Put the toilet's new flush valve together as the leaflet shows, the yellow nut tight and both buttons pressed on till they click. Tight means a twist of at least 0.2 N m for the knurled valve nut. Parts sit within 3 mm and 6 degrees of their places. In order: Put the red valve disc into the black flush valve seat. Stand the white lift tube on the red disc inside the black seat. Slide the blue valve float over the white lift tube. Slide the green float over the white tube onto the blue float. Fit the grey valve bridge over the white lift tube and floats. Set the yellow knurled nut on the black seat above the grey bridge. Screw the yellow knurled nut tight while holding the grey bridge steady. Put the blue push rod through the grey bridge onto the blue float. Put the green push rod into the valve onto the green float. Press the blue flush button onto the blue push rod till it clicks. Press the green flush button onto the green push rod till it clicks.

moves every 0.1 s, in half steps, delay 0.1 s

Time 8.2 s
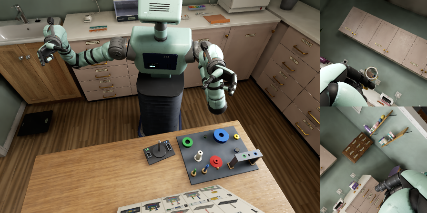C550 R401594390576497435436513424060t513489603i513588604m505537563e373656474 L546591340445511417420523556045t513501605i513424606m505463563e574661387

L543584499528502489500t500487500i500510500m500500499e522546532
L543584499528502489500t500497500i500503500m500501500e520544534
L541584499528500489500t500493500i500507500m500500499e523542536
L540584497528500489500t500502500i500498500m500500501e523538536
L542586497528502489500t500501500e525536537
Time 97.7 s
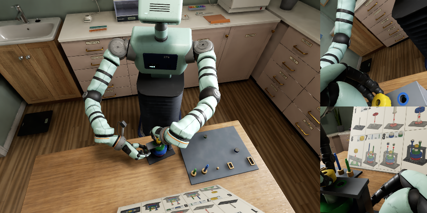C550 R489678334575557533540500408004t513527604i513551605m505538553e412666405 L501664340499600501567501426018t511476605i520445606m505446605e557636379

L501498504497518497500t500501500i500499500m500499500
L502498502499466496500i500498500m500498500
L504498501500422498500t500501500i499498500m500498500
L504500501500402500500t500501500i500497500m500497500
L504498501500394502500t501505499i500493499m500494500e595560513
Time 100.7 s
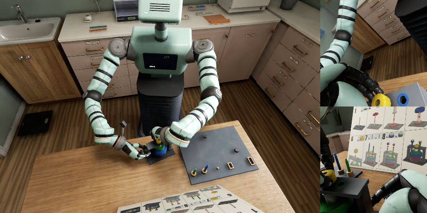C550 R489678334575557533540500408004t513527604i513551605m505538553e412666405 L501664340499600501570501428019t512477604i521445605m505446605e559636379

L500496502498528498500t500501500i500499500m500499500
L503498503499476496500i500499500m500498500
L505498503500428498500t499501500i500499500m500498500
L506498501500404500500t500501500i500498500m500497500
L504498499500394500500t500504500i500495500m500495500e597558511
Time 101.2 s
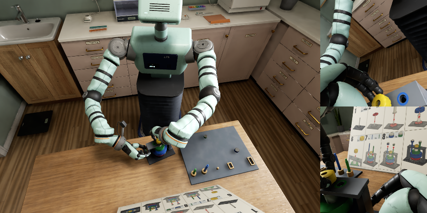C550 R489678334575557533540500408004t513527604i513551605m505538553e412666405 L502664340500600500584500446024t512479604i521443605m506443605e563638379

L502498500500392500500t500505500i500495500m500494500
L500498500500392502500t500503500
L500498500500392502500m500498500
L500500502498392502500e546502512
L500498502498392502500
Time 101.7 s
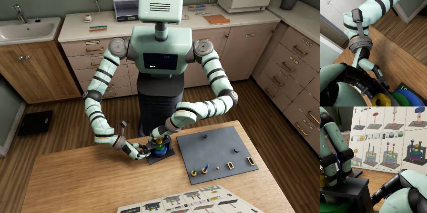C550 R489678334575557533540500408004t513527604i513551605m505538553e412666405 L502664340501600500589499545033t512483604i521438606m506438605e582644383

L500498502500394502500t500499500i499501500m500501500
L500498500500394502500t500495500i499506500m500505500
L498498500498394502500m500505500
L498496500498420500500t500496500i500506500m500505500
L500496500500462500500t500496500i500506500m500505500e474490494
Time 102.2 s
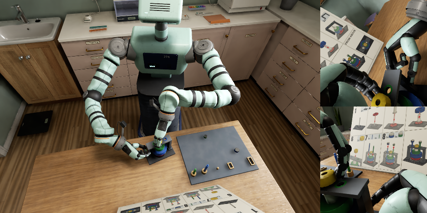C550 R489678334575557533540500408004t513527604i513551605m505538553e412666405 L502664340499600500515500599024t512479604i520444606m506443605e578634381

Lt501501500i500506500m500505500
L500498502500502500500i500501500m500505500
L500498502500504498500i500500499m500506500
Lt501494499i499505498m500502499
Lt501489498i499508498m500504498
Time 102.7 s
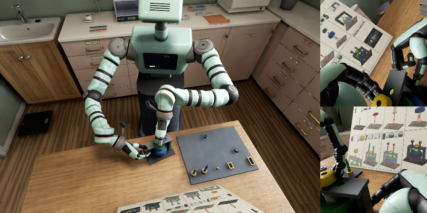C550 R489678334575557533540500408004t513527604i513551605m505538553e412666405 L502664340500600500512500599022t513481604i520445606m506447606e577634380

Lt501486497i499510498m499505497
L500498502500502500500i499509498m499506497
L498498502500530500500
L498500502502572500500t502490498m500504498
L500498502502598502500t502491498i499508498
L500498502500606502500
